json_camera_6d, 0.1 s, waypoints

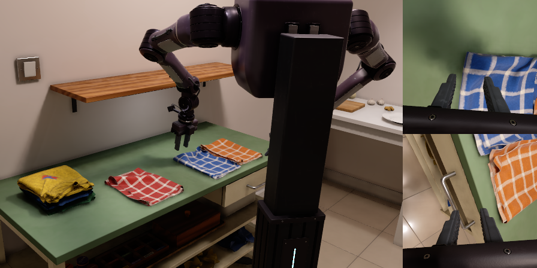R 292 99 1729, -42 63 65, -39 -77 50, 30. L -85 51 1753, -16 86 48, 69 -25 68, 41. Base. Camera 1492, 4 -94 -33
{"right": {"position": [0.292, 0.099, 1.729], "rotation": [-0.819, 0.050, -0.571, -0.394, -0.773, 0.497], "gripper": 0.030}, "left": {"position": [-0.085, 0.051, 1.753], "rotation": [-0.705, -0.441, 0.555, 0.690, -0.247, 0.680], "gripper": 0.041}, "base": [0.000, 0.000, 0.000]}

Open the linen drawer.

{"right": {"position": [0.314, 0.105, 1.746], "rotation": [-0.703, 0.189, -0.686, -0.518, -0.797, 0.311], "gripper": 0.030}, "left": {"position": [-0.085, 0.049, 1.754], "rotation": [-0.705, -0.442, 0.555, 0.690, -0.248, 0.680], "gripper": 0.044}, "base": [0.000, 0.000, 0.000]}
